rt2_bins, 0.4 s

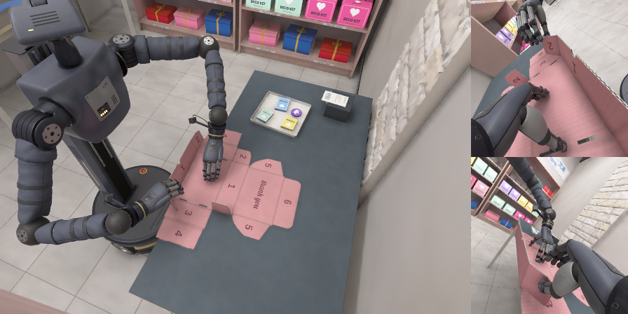R 439 -159 86, 20 55 -81, 29 76 58, 43, tips 16 17 124, 21 75 126, 4 74 126, -13 75 122, -28 77 109. L 499 41 15, 1 -3 -100, -16 99 -3, 96, tips 15 12 122, 21 -106 124, 4 -107 125, -13 -107 122, -28 -104 102. Base. Camera 834 -561 987, -21 57 -80, 93 36 1

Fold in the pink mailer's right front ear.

0 134 175 123 128 128 128 152 128 129 128 128 128 128 128 128 128 128 128 128 128 128 128 128 128 128 128 128 128 20 128 128 128 128 128 128 128 128 128 128 128 128 128 128 128 128 128 128
